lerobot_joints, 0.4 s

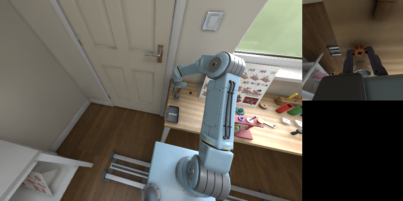R joints 2 51 26 90 -43 53 15, 615 142 28, 1 0 -100, 13 -99 0, 32. Torso joints 461. Base. Camera 12 201 659, 58 14 -80, 23 -97 0
{"j1.pos": 2.0, "j2.pos": 50.8, "j3.pos": 26.4, "j4.pos": 90.3, "j5.pos": -43.3, "j6.pos": 53.1, "j7.pos": 15.4, "grip.pos": 44, "t1.pos": 460.8, "forward.pos": 0.0, "left.pos": 0.0, "turn_left.pos": 0.0}

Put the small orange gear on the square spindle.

{"j1.pos": 6.1, "j2.pos": 45.2, "j3.pos": 26.0, "j4.pos": 96.5, "j5.pos": -40.5, "j6.pos": 51.5, "j7.pos": 18.0, "grip.pos": 0, "t1.pos": 460.8, "forward.pos": 0.0, "left.pos": 0.0, "turn_left.pos": 0.0}
